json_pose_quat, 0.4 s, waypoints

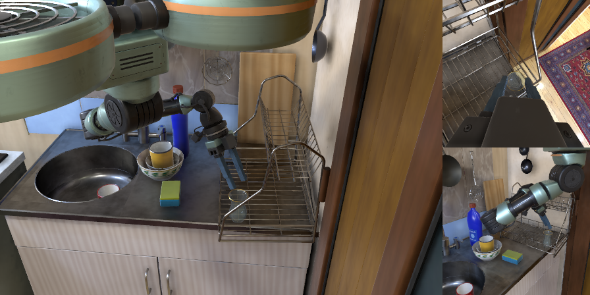R 328 -35 148, 9 -49 -87, -98 -19 0, 39. Camera -280 -706 809, 54 66 -52, 77 -63 0
{"arm": {"position": [0.328, -0.035, 0.148], "rotation": [0.166, 0.744, -0.616, 0.199], "gripper": 0.039}}

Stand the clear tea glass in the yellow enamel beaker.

{"arm": {"position": [0.327, -0.035, 0.147], "rotation": [0.167, 0.740, -0.621, 0.198], "gripper": 0.070}}
